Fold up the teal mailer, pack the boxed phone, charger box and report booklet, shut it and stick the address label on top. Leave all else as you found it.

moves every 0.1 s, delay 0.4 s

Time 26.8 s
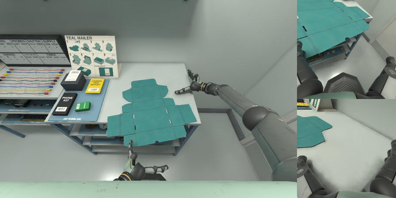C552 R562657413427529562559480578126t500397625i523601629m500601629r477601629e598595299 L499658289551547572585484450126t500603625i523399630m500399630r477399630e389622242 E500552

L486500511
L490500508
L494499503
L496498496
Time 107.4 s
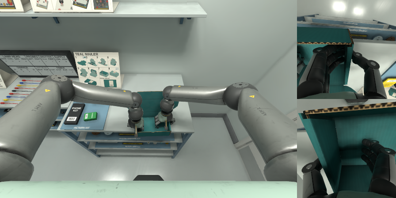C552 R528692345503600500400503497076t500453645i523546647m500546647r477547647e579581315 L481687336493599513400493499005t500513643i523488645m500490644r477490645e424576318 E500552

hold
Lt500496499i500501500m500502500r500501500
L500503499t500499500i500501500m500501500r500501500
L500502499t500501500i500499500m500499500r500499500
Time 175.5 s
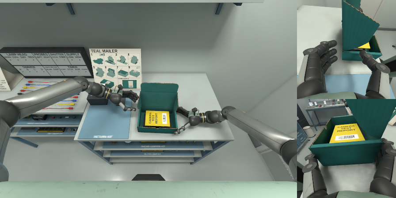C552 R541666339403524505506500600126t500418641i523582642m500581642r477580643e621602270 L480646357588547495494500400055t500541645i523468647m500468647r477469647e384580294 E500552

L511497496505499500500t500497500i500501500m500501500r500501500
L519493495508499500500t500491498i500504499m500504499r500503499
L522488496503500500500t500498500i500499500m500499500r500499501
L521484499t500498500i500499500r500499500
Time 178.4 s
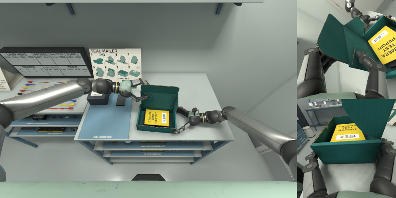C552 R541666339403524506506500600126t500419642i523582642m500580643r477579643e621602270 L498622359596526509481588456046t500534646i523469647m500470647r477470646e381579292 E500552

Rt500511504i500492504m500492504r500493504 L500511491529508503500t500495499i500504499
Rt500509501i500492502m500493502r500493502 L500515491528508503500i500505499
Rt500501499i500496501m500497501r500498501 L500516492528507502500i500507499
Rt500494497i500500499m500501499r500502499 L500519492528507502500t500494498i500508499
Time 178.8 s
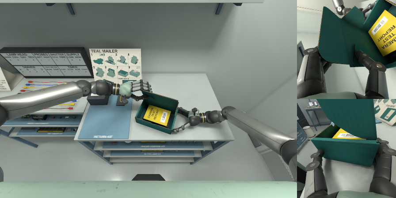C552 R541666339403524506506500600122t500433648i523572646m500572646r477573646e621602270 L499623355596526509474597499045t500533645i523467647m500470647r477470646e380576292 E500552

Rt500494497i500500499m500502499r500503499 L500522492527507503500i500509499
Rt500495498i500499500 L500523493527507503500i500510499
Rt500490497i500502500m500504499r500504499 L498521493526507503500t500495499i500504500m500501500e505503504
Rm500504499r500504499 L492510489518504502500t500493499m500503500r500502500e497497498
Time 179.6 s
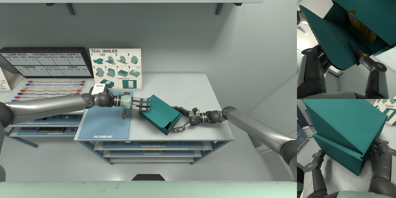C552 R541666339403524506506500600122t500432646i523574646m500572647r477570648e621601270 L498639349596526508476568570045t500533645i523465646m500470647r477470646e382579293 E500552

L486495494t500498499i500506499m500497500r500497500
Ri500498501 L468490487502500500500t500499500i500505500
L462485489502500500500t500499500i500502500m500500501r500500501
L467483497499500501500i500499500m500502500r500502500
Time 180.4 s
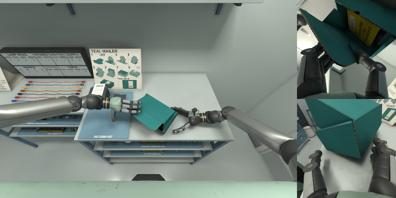C552 R541666339403524505505500600126t500426645i523572647m500572646r477572647e621602271 L484635344596526509476567570040t500532645i523462647m500474646r477474646e373574285 E500552

L520474525489498505500t500505499i500494500m500493500r500493500e520485528
L527486512494499504500t500505500i500493500m500490501r500491501
L532495502496499503500t500504500i500493500r500491501
L534500497498499502500t500502501i500497500
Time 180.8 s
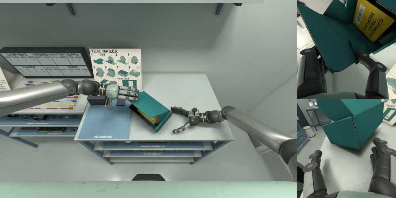C552 R541667339403524505505500600126t500426645i523572647m500572646r477572647e621602271 L483623355594533505470578555040t500533645i523461647m500475646r477475646e373568287 E500552

L531503495499500502500t500500501m500497500
L525504496t500499500i500505500
L515505498i500509501
L506505498i500506501
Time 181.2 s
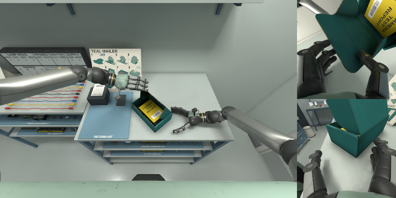C552 R541666339403524505506500600126t500426645i523573646m500572646r477572647e621602271 L495617361592538503464582546054t500538645i523452647m500466647r477466646e381564297 E500552

Lt500494499m500503500r500503500
L501504498501499502500
hold
L500502499501499501500
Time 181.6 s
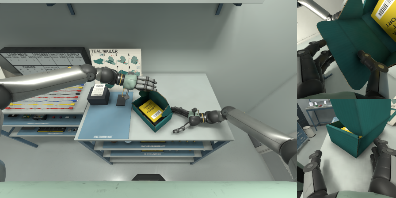C552 R541667339403524505506500600126t500426645i523573646m500572646r477572647e621602271 L503617360592539502464582545056t500538645i523444645m500464647r477465647e387565301 E500552

R511494498 L498495497
R525487497500501500500t500501500i500498500m500499500 L495486495
R528482496501504500500t500505500i500495500m500495500r500497499 L485480497501500502500t500496500i500509501m500504500r500503500
R521481493502508499500t500508500i500492500m500492500r500493499 L471480501501501503500t500498500m500501500r500500499
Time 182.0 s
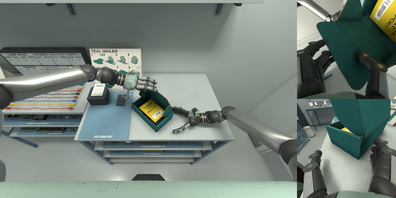C552 R541666339403524505505500600126t500426645i523573646m500572646r477572647e621602271 L504618360592540502464582545049t500534644i523443645m500467647r477467647e387565302 E500552

R512480491504513498500t500510500i500490500m500490500r500490500 L461483509501503508500t500503501i500502500m500496500r500496500e493472497
R506479491505516497500t500510500i500489500m500489500r500490500 L456487518501506514500t500518502i500493500m500483501r500483501
R503479491505518497500t500509500i500489500m500489500r500489500 L459492523502508519500t500527501i500487500m500473500r500473501
R503480492505519497500t500507500i500489500m500489500r500489500 L463499526502509523500t500527500i500486500m500474500r500474500
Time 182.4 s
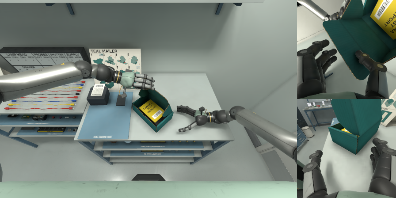C552 R550661338404524510510499600123t500428645i523569646m500569647r477570647e626598266 L499612359591541503462581545046t500532644i523451647m500468647r477468647e383562299 E500552

R502480492505518498500t500506500i500489500m500489500r500488500 L470505525502510524500t500521499m500483499
R502480492505517498500t500506500i500488500m500488500r500488500 L475510523502510525500
R499482494505515498500t500507500i500488500m500488500r500488500 L478515520502509525500i500499500
R495483496504513498500t500508499i500488500m500488500r500488500 L480518519502509525500
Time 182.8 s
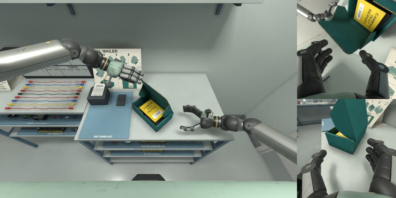C552 R553653335410528534533491594099t500439645i523557646m500556647r477558647e635593247 L481608368580560497449570551079t500547646i523444647m500450648r477450648e384549301 E500552

R492485498503511499500t500509499i500488500m500488500r500488500e503493495 L485525517502509524500
R491486499503509499500t500510500i500488500m500489500r500488500e501497497 L492534515502508522500
R491486500502508498500t500510500i500495500m500495500r500495500 L498541512502508520500e559522519
R490486500502508498500t500510500i500495500m500495500r500495500 L502545509503507519500e558535515
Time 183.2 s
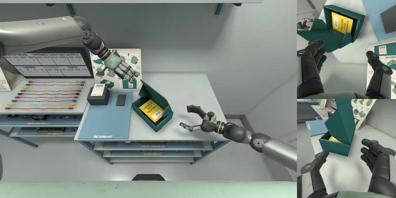C552 R553645333422528556553484583080t500446645i523543646m500543647r477544647e640584234 L470614377553584489436547561106t500562645i523438647m500439647r477438647e402534311 E500552

R490486499503508499500t500510500r500497500 L505547502502505514500e545541510
R490486498503509499500t500511500m500498500 L507545495501504509500e532537504
R489486499502509498500t500505499i500497499m500496499r500496499 L506537492
R489487499502508498500t500501500i500499500m500499500r500499500 L504525493
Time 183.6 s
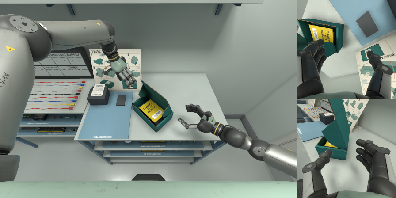C552 R550639333431528567564479574059t500455645i523532646m500532647r477533647e641581232 L466630384523596487433525569107t500563645i523438647m500439647r477438647e427535319 E500552

R492489499502506499500t500501500 L501512495
R494492499502504499500t500502500r500499500 L501504497
Rt500515497i500494499m500494499r500493499
Rt500502500i500501500m500501500r500500501
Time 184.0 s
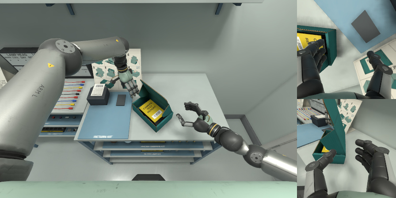C552 R546633334441527576572475565047t500465645i523530646m500529646r477530646e639584230 L469648383512599487433517573107t500563645i523438647m500439647r477438647e439549322 E500552

Rt500501500i500501500r500502500
Rr500504500
Rt500498501r500502500 L498499498
hold
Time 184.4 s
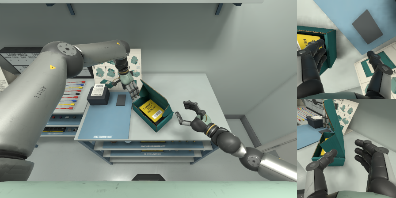C552 R544631334445526580575473560039t500470644i523528646m500527646r477527646e638588228 L470650382511599488433517573107t500563645i523438647m500439647r477438647e440551322 E500552

hold
R498499498 L498499498
hold
L498499498
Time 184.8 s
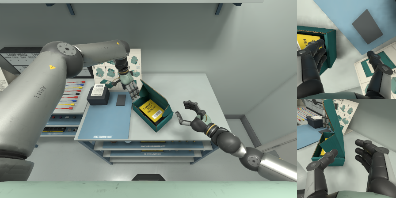C552 R544631334445526580575473560044t500468645i523530646m500530647r477530647e638588228 L470650382511599488433517573107t500563645i523438647m500439647r477438647e440551322 E500552

R499499499
hold
R496499500502499497500t500498500i500503500m500503500r500502500 L500502497
R488498502508496488500t500496500i500504500m500504500r500504500 L503511496
R480498503514493481500 L504517495
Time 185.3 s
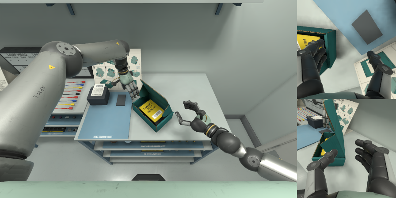C552 R544631334445526579575473560044t500468645i523530646m500530647r477530647e638588228 L469650382511599488433517573107t500563645i523438647m500439647r477438647e439551322 E500552

R476498503516493478500 L502516496
R478499502514493480500r500501500 L500512497
R483499501510495485500 L499511498
R490499500506497491500 L499509498
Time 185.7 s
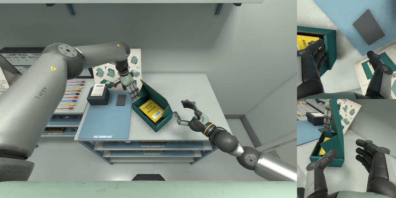C552 R541631335445526579569460561048t500466645i523532646m500532646r477532647e636590228 L471653382512599488433517573107t500563645i523438647m500439647r477438647e439552322 E500552

hold
R499500500 L500507498501500502500r500503500
L500507498
R499499500500500499500 Li500503501m500503501r500504501
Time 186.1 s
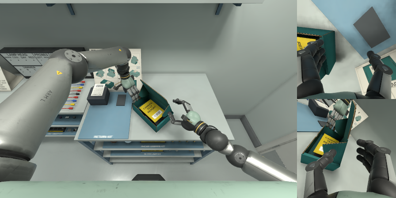C552 R533630336445525580550433556051t500465645i523533646m500534646r477534647e631600230 L471657382512598487433518572109t500563645i523436646m500437646r477436646e441556322 E500552

hold
R499499499500500500500 Li500503501
L499507498i500504501m500503501r500504502
L499509498r500505502
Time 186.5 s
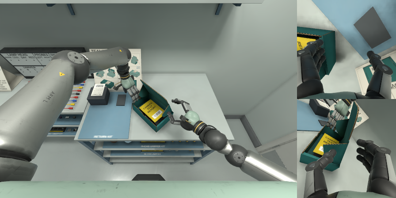C552 R533631336445526579548432555051t500465645i523533646m500534646r477534647e631601231 L471658382513598487433519572109t500563645i523436646m500436646r477436646e442557322 E500552

R497499502 L498511499m500504501
R491499509501499498500 L498512499
R487498516503498496500 L498513500i500505502r500507502
R486496518505498493500 L498513500m500505502
R489494517507497489500t500501500 Li500507502m500506502r500508502
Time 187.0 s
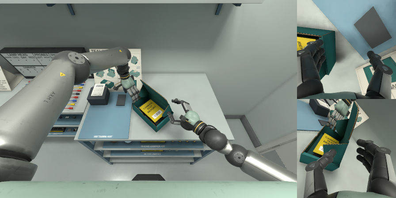C552 R532630336445526579548432555051t500465645i523533646m500534646r477534647e631601231 L471658382513598486433519572110t500564645i523436646m500436646r477436646e442558322 E500552

R492492517509496487500m500499500r500499500 Li500508502m500507502r500509502
R495490516510495486500 Li500509502m500508502r500510502
R496490513512494483500t500502500 Li500509502m500509502r500510502
R496492510514494480500t500501500i500498500m500498500r500498500 L498512499i500510502r500511503
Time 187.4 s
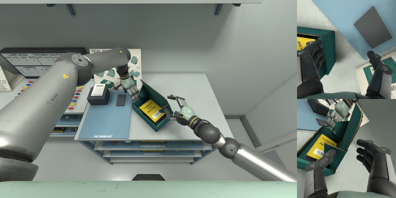C552 R528629343445526579540425552052t500464645i523533646m500534646r477534647e626607236 L471658382515598486434520572111t500564645i523435646m500435646r477435646e444559323 E500552

R495493506515494479500t500507499i500497500m500497500r500497500 Lm500509503
R495496502515493479500t500508499 Lr500511503
R494499499515493479500t500510498i500496499m500497499r500496499 Li500510503m500509503
R495503498515493478500m500497499 Li500510502
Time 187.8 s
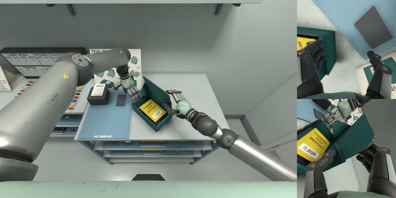C552 R526626349445526579516410541051t500464645i523534646m500533646r477533647e625608242 L471658382515598485434521572110t500564645i523436646m500436646r477436646e444559323 E500552

R496506497515493478500t500511498i500495499r500497499 Lr500510502
R498509497516493477500t500512498i500495500m500498500 Li500510502r500510502
R499509498516493477500t500513498m500498500r500498500e501499503 Li500511502m500509502
R499509499516493476500t500512497i500494500m500498500r500498500e501498504
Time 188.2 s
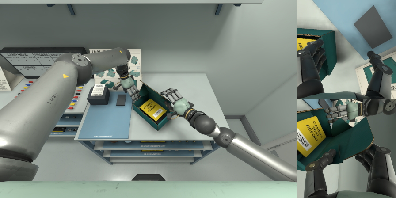C552 R524625349445526579484403520049t500464645i523533646m500530646r477530646e624609244 L471658382515598485434521572109t500564645i523437646m500437646r477438646e444559322 E500552

R500510500516493476500t500514497i500491499m500496500r500495500e500499503 Lr500508502
R500513500516493477500t500514496i500489498m500495499r500495499e499501501 Lr500507502
R500519500515494479500i500488498m500495499r500495499e498502501 Li500512503
R501522501511495483500t500507499i500489499m500497500r500497500e497503500 Lr500505503
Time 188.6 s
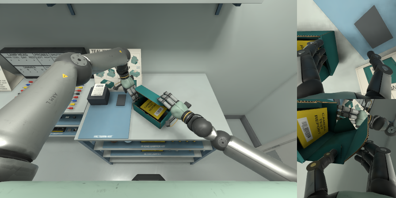C552 R522630349444525579454411496042t500468645i523534646m500528646r477528646e624609245 L471658382515598486434521572108t500564645i523436646m500438647r477440646e443559323 E500552

R504521504502499495500t500500501i500491499m500499500r500500501 Li500513503
R506518506496502504500t500496502i500493499m500499500r500502501 Li500514502r500504502
R505512505496502504500t500494502i500495499m500498500r500503501 Li500515502r500503502
R502504500t500494501m500498500 Li500515502r500502501
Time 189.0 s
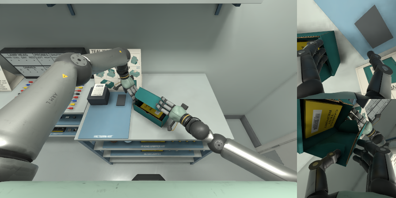C552 R522636348444525579431433473028t500479642i523533647m500525645r477523645e623610246 L471658383515598486433521571108t500564645i523436646m500438647r477441646e443559323 E500552

R499498488t500495501i500497500m500498500r500502500 Li500515502r500501501
R500493476 Li500516502m500507502r500500501
R506490468t500498501m500499500 L497513498503501505500r500500501
R511489467r500501500 Li500517502r500499501
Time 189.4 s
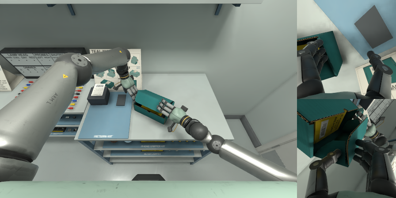C552 R523641349444525579433430475033t500477644i523530647m500528646r477524646e622611245 L471658383516598486433521571108t500564645i523436646m500438647r477442647e443559323 E500552

R513487469499498497500t500496501i500501500m500503501r500504501 Lm500508501
R510483477497495493500t500492501i500505500m500507501r500508501 Li500517502r500498501
R503477488494490488500t500490500i500508500m500509500r500510500 Li500517502
R498474498493486484500 Lr500497500
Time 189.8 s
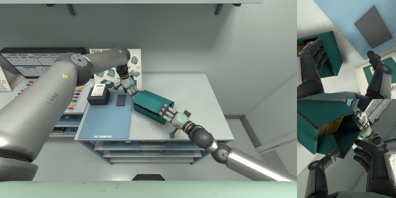C552 R525638338445526579432431475036t500473644i523529647m500526646r477525646e626607240 L471658382516598485433521571108t500564645i523436646m500438647r477441647e443559323 E500552

R497476503493485482500 Li500517502r500496500
R497478504493486483500m500502500r500502500 L497513499
R496481506492487484500 Li500518503
R496484510492488483500
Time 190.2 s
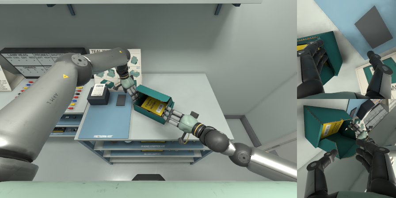C552 R528630330441538571426438472049t500466645i523533647m500533647r477533647e636592240 L471658383515598486433521571107t500564645i523437646m500438647r477440647e443559323 E500552

R495486514493488483500 Li500518504r500501500
R494485516492486482500 Lm500506502
R494484518491485480500 Li500519504
R492486519491486481500e461480569 Lr500501500
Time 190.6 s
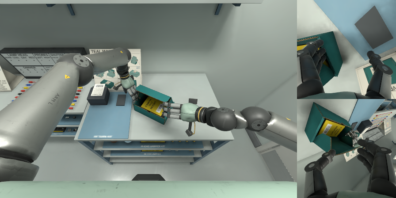C552 R527621331440559554420454461055t500462645i523536647m500536647r477536647e638583255 L471658382515598485433521571107t500564645i523437645m500439646r477437647e444559323 E500552

R488489518492487483500e465466559
R487492517493488484500e469451550 Lr500502500
R481496522493488484500e463444547 Li500520504r500503499
R472500529493488483500e448446547
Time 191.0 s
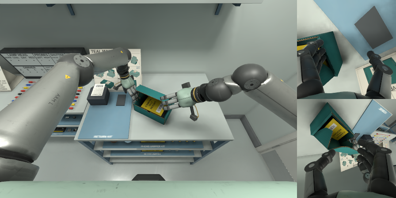C552 R526615338450579536419471449056t500462645i523536647m500536647r477536647e626582281 L471658382514598484433521571108t500564645i523437646m500438646r477437647e444559322 E500552

R472502528495490485500e446456538 Li500520504
R479502520497493490500e460469523 Le497503499
R490501509498496495500e478482510
Lm500506502r500502501
